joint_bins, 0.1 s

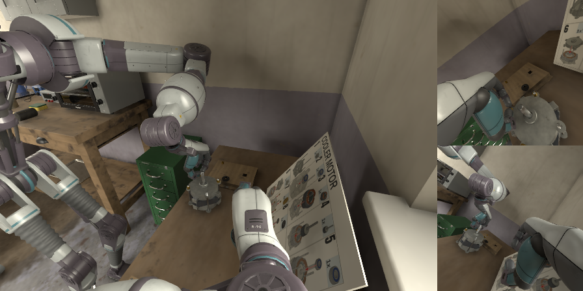R joints 76 30 -42 71 119 -80 -76, 771 -63 169, -9 56 -82, -14 81 57, 19, tips 24 31 133, 25 86 135, 8 54 93. L joints 108 39 -107 123 62 -111 162, 562 167 78, 0 0 -100, -25 -97 0, 0, tips 24 -45 133, 28 -69 135, 9 -54 86. Torso joints 458. Base. Camera 811 -359 535, -27 82 -51, 96 28 -4

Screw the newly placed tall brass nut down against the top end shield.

128 128 128 128 128 128 128 41 128 128 128 128 128 128 128 128 128 134 136 117 139 102 146 92 0 128 128 128 128 128 129 128 128 127 128 128 128 128
